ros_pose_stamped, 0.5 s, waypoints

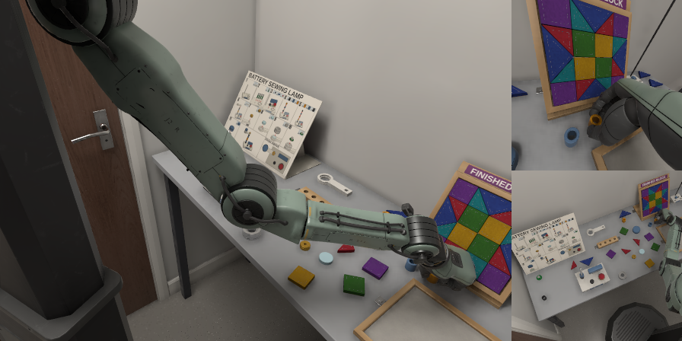R 454 -595 23, 33 14 -93, 38 -92 0, 18, tips 20 37 148, 31 72 150, 8 74 150, -14 49 76. Base. Camera -281 -465 704, 74 39 -54, 47 -88 2
pose: {position: {x: 0.4539, y: -0.5947, z: 0.0232}, orientation: {x: -0.965, y: -0.191, z: -0.179, w: 0.036}}
gripper: {position: 0.0175}
thumb: {thumb_x: 0.0196, thumb_y: 0.0367, thumb_z: 0.1482}
index: {index_x: 0.0309, index_y: 0.0722, index_z: 0.1497}
middle: {middle_x: 0.0081, middle_y: 0.0745, middle_z: 0.1497}
ring: {ring_x: -0.0137, ring_y: 0.0487, ring_z: 0.0758}
base: {forward: 0.0000, left: 0.0000, turn_left: 0.000}

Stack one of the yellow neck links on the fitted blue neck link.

pose: {position: {x: 0.4555, y: -0.5853, z: 0.0507}, orientation: {x: -0.963, y: -0.199, z: -0.179, w: 0.038}}
gripper: {position: 0.0024}
thumb: {thumb_x: 0.0213, thumb_y: 0.0518, thumb_z: 0.1439}
index: {index_x: 0.0300, index_y: 0.0640, index_z: 0.1479}
middle: {middle_x: 0.0080, middle_y: 0.0674, middle_z: 0.1467}
ring: {ring_x: -0.0136, ring_y: 0.0497, ring_z: 0.0702}
